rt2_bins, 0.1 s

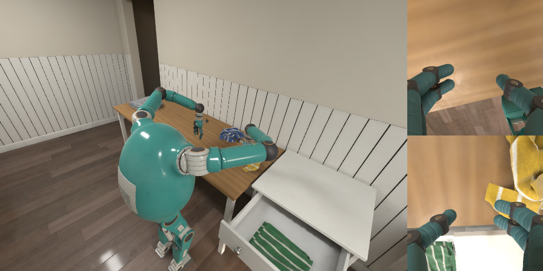R 509 -206 925, 0 -1 -100, 100 -1 0, 50, tips 0 -34 146, 12 33 146, -12 33 147. L 450 194 952, 0 0 -100, -35 -94 0, 56, tips 0 37 145, 12 -36 147, -12 -36 147. Base. Camera -372 -624 1666, 63 58 -52, 70 -71 5

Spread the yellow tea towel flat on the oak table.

0 132 127 125 128 127 113 154 128 128 128 128 128 128 128 128 128 128 128 128 128 128 128 141 128 128 128 128 128 128 128 128 128 128 128 128
